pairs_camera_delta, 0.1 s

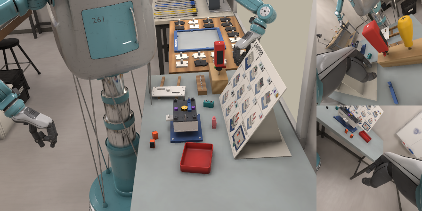R -352 120 1128, 9 86 51, 98 3 -21, 10, tips 15 29 125, 15 64 125, 7 44 74. L 360 -188 1545, 6 84 54, 87 -31 38, 11, tips 15 -29 124, 15 -65 125, 6 -44 74. Base. Camera 1599, -9 -86 -51

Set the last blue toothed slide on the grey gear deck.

R: position x=+0 y=+0 z=+0 grip=+1 thumb thumb_x=+0 thumb_y=+0 thumb_z=+0 index index_x=+0 index_y=-1 index_z=+0 middle middle_x=+0 middle_y=+0 middle_z=+0 | L: position x=+25 y=+25 z=+29 rotation rx=-0.7 ry=+7.7 rz=+3.3 grip=-1 thumb thumb_x=+0 thumb_y=-1 thumb_z=+0 index index_x=-1 index_y=+0 index_z=+0 middle middle_x=+0 middle_y=+0 middle_z=-1 | base forward=+0 left=+0 turn_left=+0.0
